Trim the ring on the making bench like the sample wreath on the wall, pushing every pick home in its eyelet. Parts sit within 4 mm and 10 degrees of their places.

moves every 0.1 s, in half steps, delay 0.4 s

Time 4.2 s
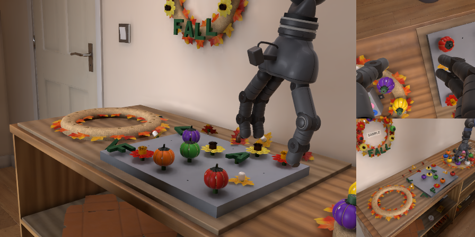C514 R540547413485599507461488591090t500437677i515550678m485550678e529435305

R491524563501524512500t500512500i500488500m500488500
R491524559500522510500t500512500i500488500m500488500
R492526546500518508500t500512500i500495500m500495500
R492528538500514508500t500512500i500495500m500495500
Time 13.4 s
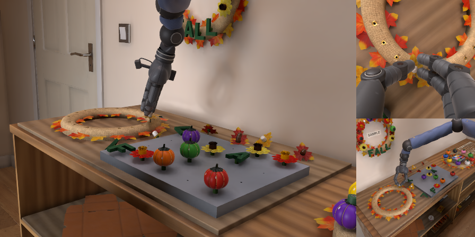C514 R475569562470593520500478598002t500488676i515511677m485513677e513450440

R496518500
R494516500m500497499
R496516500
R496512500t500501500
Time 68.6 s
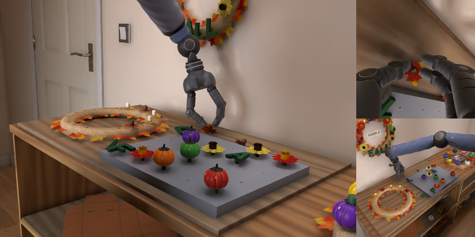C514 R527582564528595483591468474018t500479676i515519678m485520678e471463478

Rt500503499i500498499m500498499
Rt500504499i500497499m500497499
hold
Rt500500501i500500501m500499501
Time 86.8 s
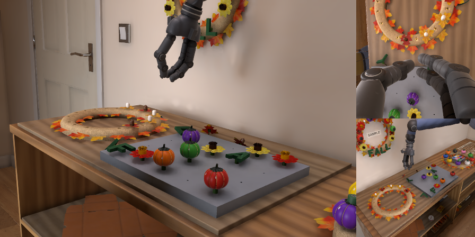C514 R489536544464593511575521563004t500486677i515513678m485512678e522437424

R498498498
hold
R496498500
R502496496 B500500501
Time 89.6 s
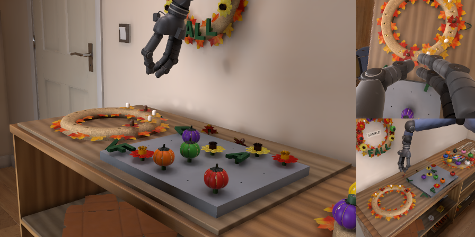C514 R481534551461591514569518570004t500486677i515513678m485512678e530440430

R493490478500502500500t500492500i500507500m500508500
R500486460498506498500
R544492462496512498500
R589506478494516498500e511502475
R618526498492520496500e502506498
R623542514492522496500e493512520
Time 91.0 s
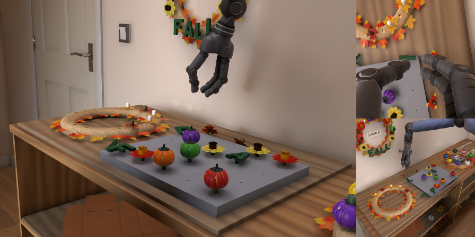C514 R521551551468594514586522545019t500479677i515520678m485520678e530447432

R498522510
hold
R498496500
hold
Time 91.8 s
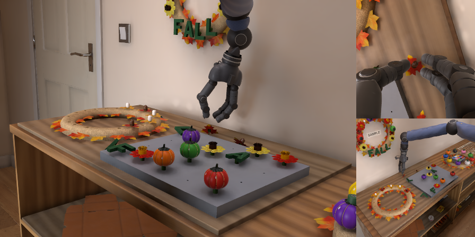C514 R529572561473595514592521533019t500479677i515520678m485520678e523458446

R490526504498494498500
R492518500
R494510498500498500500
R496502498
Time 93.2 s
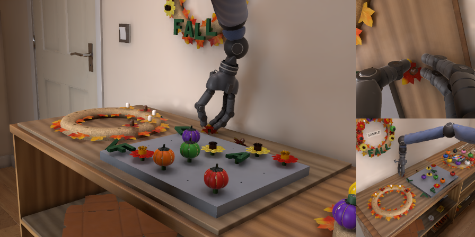C514 R527580563473596510590521539017t500479677i515519678m485519679e518462453

R496492498i500496499
R496482498
R490470494502498500500t500503499
R477460487502496502500e513480483
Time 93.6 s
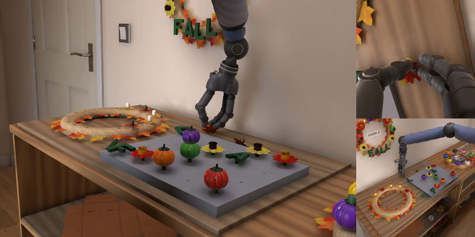C514 R527581562473596510590521539008t500484676i515515678m485514678e519463452

R455452478504492504500e521474469
R431442473508486506500
R409434480512480507500
R389442487514476509500
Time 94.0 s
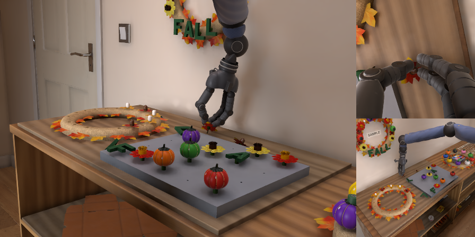C514 R527578562473596511589521540004t500486676i515511677m485514678e520461450

R378448500517474511500e513494475
R374456512519472511500e506498490
R371462522521472511500e500512500
R373470528523470511500e498520508
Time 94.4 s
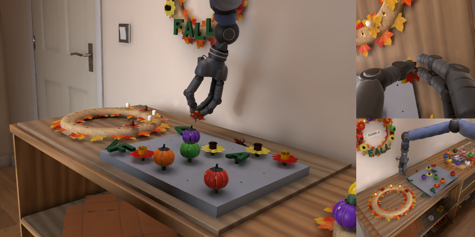C514 R514566558469594514584521549004t500486676i515511677m485514678e527455439

R372478534525470511500e493524516
R376482540527470511500e487524523
R372484548527470511500e480530535
R376492552529472511500e480534539
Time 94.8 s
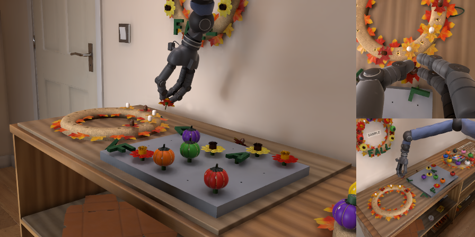C514 R488556560460590519572518567004t500486676i515511677m485514678e529453435

R379498558528474509500
R383502562530474509500
R387508570530476507500e461546554
R394514575528478507500e451542564
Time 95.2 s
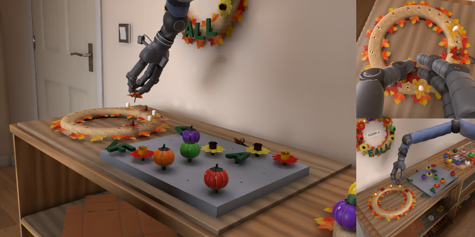C514 R461552568449582525554508584004t500486676i515511677m485513678e527457440

R402522585528480505500e443544567
R418530592526482505500e435548571
R446540589522486503500e435550567
R480540581520490503500e443542557
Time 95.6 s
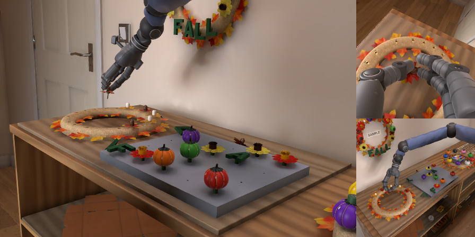C514 R437552581439574530537492593003t500486676i515511677m485513678e520464450

R503540564516494501500
R516530543510496502500
R515516525506498500500
R508506510
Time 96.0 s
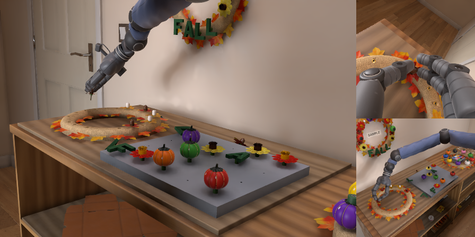C514 R420558600432566533524477594003t500486675i515511677m485513678e507472466

hold
R498500498
hold
hold
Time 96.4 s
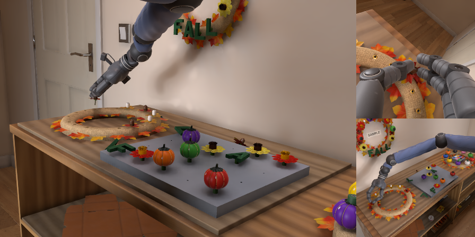C514 R422565610430562535520470593003t500486675i515511677m485513678e500477472

hold
R498498500
hold
R498498500
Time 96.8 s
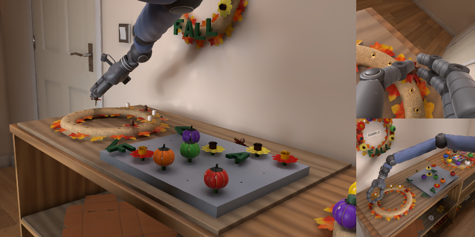C514 R422566611430562536521470593003t500486675i515511677m485513678e500477472

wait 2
R510498500506498496500
R522500499510494494500
R530498497512490491500
R530498499513490489500
R524496499512492491500
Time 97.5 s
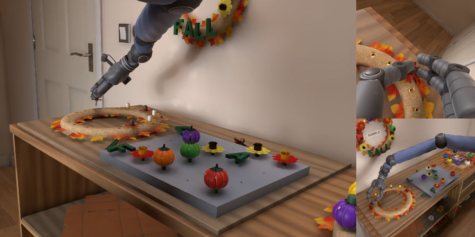C514 R422566611431562536520469593003t500486675i515511677m485513678e499477472

R514498499506496494500m500496498
R504500500502498498500
R498504500m500496499
R496506502
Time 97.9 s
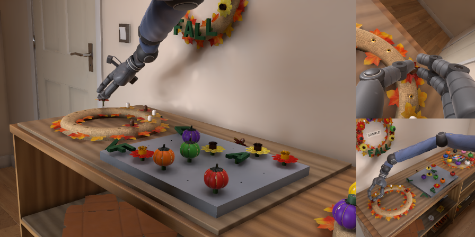C514 R429566611432563538512459591003t500486675i515511677m485513678e501475471

R496506502
R496508500
R496510500
hold
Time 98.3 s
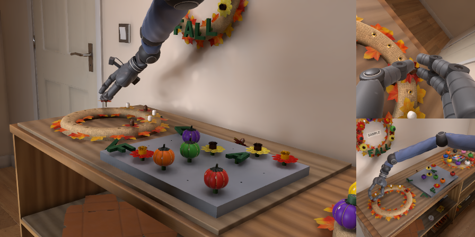C514 R431567611432563537510458590003t500486675i515511677m485512677e501475470

hold
R498498498
hold
R498500498
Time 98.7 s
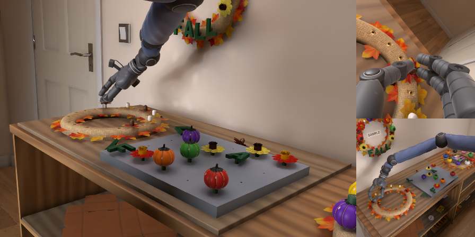C514 R430570611432563537510458590003t500486675i515511677m485512678e501476471

R502508498502500508500
R504516498503500514500
R502522498503500512500e492534500
R496518500
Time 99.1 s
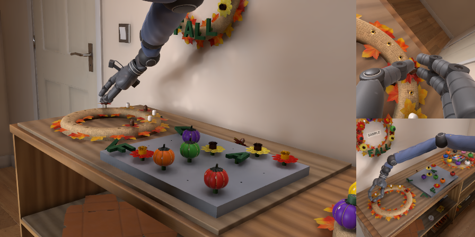C514 R430570611432563538510458590003t500486675i515511677m485512678e500477471

R494516500
R496514500t500501500
hold
hold
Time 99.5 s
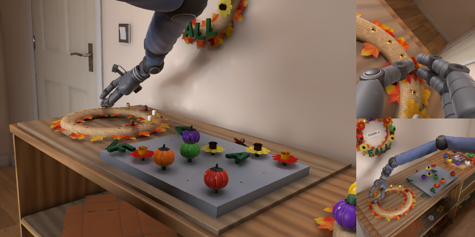C514 R431573611428558538513457589003t500486675i515511677m485512678e501482470

R500506500m500497499
R502500500m500499499
R502498500t500499500i500501500m500501500
Rt500498500i500503500m500502500
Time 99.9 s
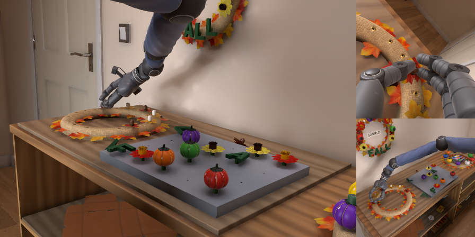C514 R431574611428557539513457589001t500488675i515511677m485513678e500483470

R500498500t500496500i500504500m500503500
R500494498t500496500i500505500m500504500
R500482498t500496500
R500470496500500498500t500497500i500502500
R503460482498500496500i500502500m500502500
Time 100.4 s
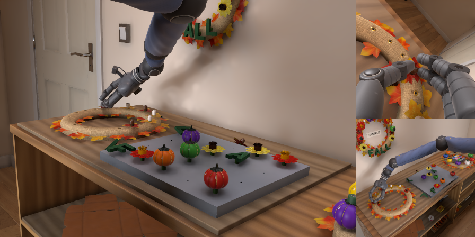C514 R431574611428557538514457589004t500487675i515512677m485514678e500483470

R514456465496498492500t500498501i500502501
R543456444493498488500t500498501i500503501
R568462427491496484500t500498501m500501500e546434464
R592470417487496481500t500498501i500502501e542422458
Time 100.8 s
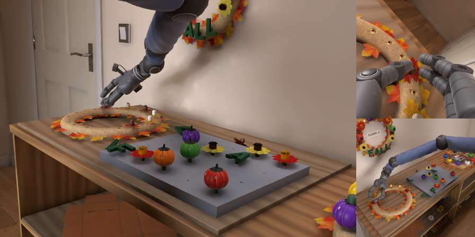C514 R431571611428558539514457589012t500482675i515516677m485518678e502481469

R600474417485496477500e534420464
R604480417483494475500e525418473
R604484419481494473500e511422481
R606486419479494473500e502424490
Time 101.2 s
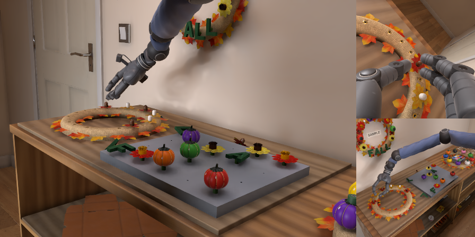C514 R441563600433565535509460591016t500480675i515519677m485519678e511470461

R608488419479492471500e498428494
R610490421478492469500e490426500
R610494421476492469500e482432509
R610496423476494469500e479444515
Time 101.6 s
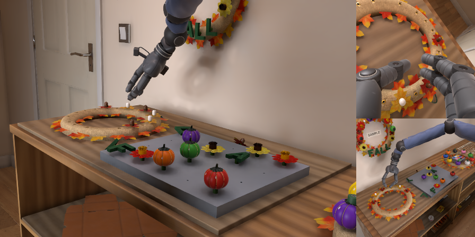C514 R463560582445579526500469595018t500479676i515520678m485520678e518453452

R608498425476494469500e485470513
R612500422476492469500e491496512
R614504422477492471500e491504514
R612508424477494471500e485494519
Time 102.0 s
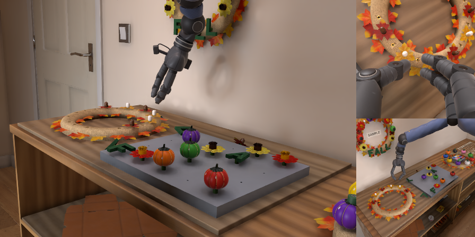C514 R487559565461591511491484598018t500479676i515520678m485520678e519437449

R611508429479494473500e481490523
R609512431481494475500e483496523
R609518433481494477500e485510523
R595522443485496481500e487518525
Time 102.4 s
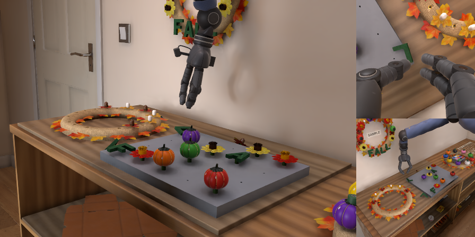C514 R512560548480598496485501599018t500479676i515520678m485520678e519433448

R580526458489496485500e487524527
R559526473491498486500
R535524486494498490500
R514514495
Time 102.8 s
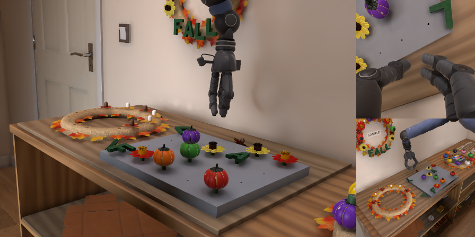C514 R536564533497598482482517597018t500479676i515520678m485520678e517431449

hold
hold
R498496498
hold
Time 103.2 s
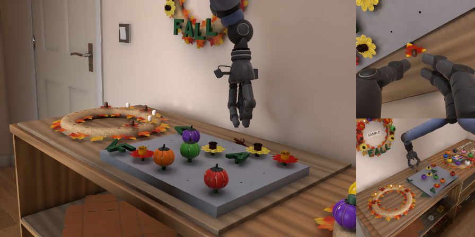C514 R549570527505597476482524595018t500479676i515520678m485520678e516434453

hold
R498500500496514498500
R500504500492530496500
R498516498492532496500
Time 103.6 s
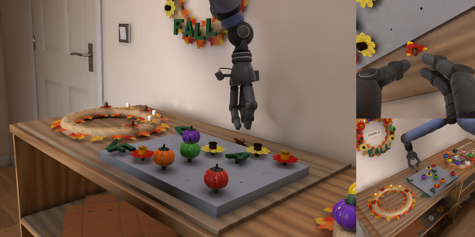C514 R550571527506597476482525595018t500479676i515520678m485520678e516435453

R500526492492526496500
R499532486496514496500
R499530486
R499522488
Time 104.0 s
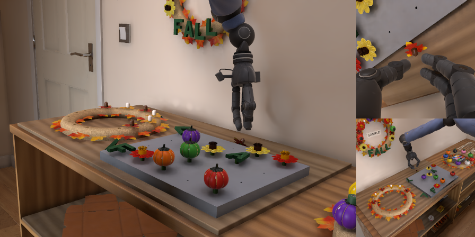C514 R551572527504596471495529596018t500479676i515520678m485520678e514438456

R496514492500500500500
hold
hold
R498496500
